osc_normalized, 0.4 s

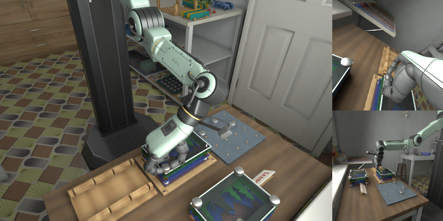R 737 -166 790, 0 -1 -100, -21 -98 0, 8, tips 22 37 128, 24 74 131, 8 54 76, -13 52 68. Base. Camera 1057 -388 1304, -65 45 -61, 57 82 1

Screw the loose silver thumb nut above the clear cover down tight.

[-0.005, 0.007, -0.012, 0.003, 0.013, -0.009, 0.83, -0.020, -0.081, 0.031, -0.014, 0.087, 0.041, 0.000, 0.000, 0.000, 0.000, 0.000, 0.000, 0.000, 0.000, 0.000]
